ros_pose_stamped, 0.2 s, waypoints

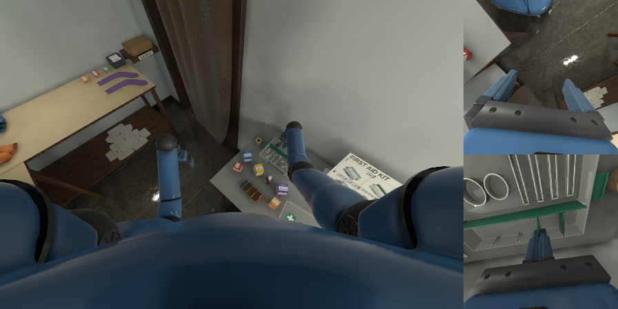R 605 -368 71, 12 -12 -99, 71 70 0, 2. L 435 247 196, 4 1 -100, 0 100 1, 94. Base. Camera 94 -2 938, 47 -2 -88, -3 -100 0
right_pose: {position: {x: 0.6052, y: -0.3681, z: 0.0710}, orientation: {x: 0.386, y: 0.919, z: -0.034, w: 0.078}}
right_gripper: {position: 0.0019}
left_pose: {position: {x: 0.4346, y: 0.2468, z: 0.1959}, orientation: {x: 0.000, y: 1.000, z: 0.003, w: 0.019}}
left_gripper: {position: 0.0940}
base: {forward: 0.0000, left: 0.0000, turn_left: 0.000}

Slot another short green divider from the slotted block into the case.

right_pose: {position: {x: 0.6042, y: -0.3673, z: 0.0644}, orientation: {x: 0.385, y: 0.917, z: -0.040, w: 0.092}}
right_gripper: {position: 0.0002}
left_pose: {position: {x: 0.4351, y: 0.2465, z: 0.1957}, orientation: {x: 0.000, y: 1.000, z: 0.004, w: 0.019}}
base: {forward: 0.0001, left: 0.0001, turn_left: 0.000}
